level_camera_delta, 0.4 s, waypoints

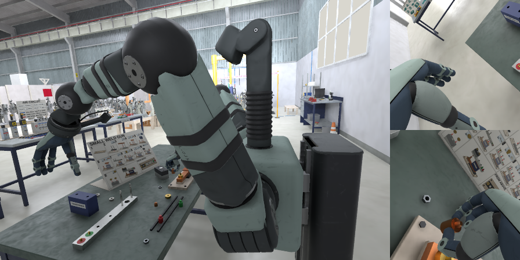R -145 428 1046, -1 100 0, -88 0 47, 7, tips 15 25 90, 15 51 92, 5 37 53, -8 35 47. L -345 178 483, 0 100 0, 95 0 -32, 81, tips 13 10 103, 18 -89 104, 3 -89 105, -11 -90 102. Base. Camera 518, -1 19 98, 100 6 0

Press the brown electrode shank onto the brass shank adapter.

R534499524500509499493t500505498i501494497m500501499r500500500 L499500500
